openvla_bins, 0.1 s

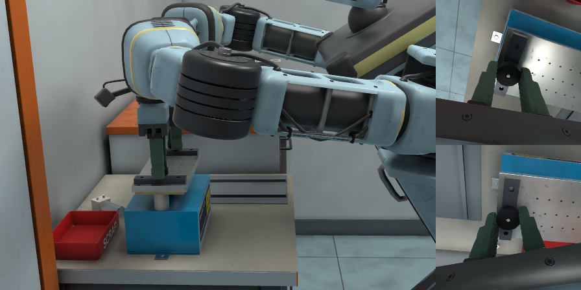R -85 -7 1250, 3 96 27, 24 26 -94, 27. L -101 41 1090, 4 96 28, 1 -28 96, 28. Base. Camera 1290, -4 -96 -27

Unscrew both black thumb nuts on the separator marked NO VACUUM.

128 128 128 128 121 126 0 128 128 128 128 122 126 1 128 128 128
